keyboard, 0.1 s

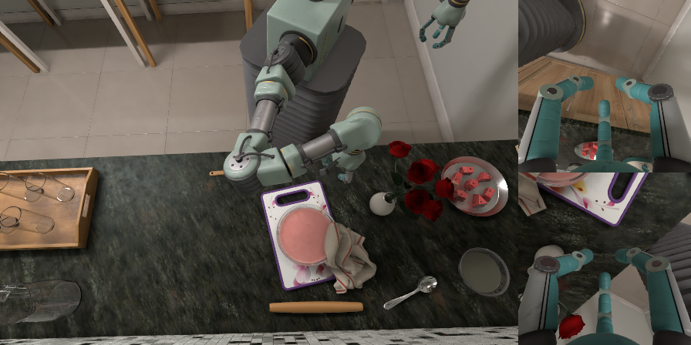R 207 812 322, 0 100 0, -18 0 98, 36, tips 0 -26 146, 22 13 147, -22 13 147. L 590 824 817, 0 100 0, 67 0 75, 35, tips 0 26 147, 22 -13 146, -22 -13 146. Base. Camera 1899, -4 93 36, 100 4 0

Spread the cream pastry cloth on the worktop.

R> d1 L> d1 B 2 0 0.3
